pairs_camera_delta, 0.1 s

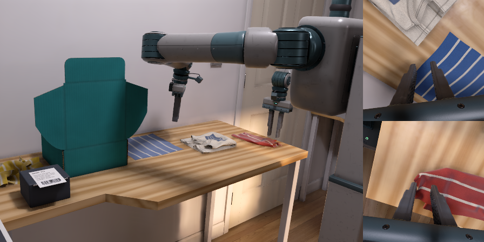R 434 61 1650, -6 96 28, -78 -22 59, 30. L -27 -16 1602, -12 93 34, -11 33 -94, 30. Base. Camera 547, 6 -96 -27

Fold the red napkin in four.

R: position x=-5 y=-9 z=+8 rotation rx=+0.3 ry=-6.3 rz=-1.8 | L: position x=+23 y=-1 z=-12 rotation rx=+0.8 ry=-11.1 rz=-4.8 | base forward=+0 left=+0 turn_left=+0.0
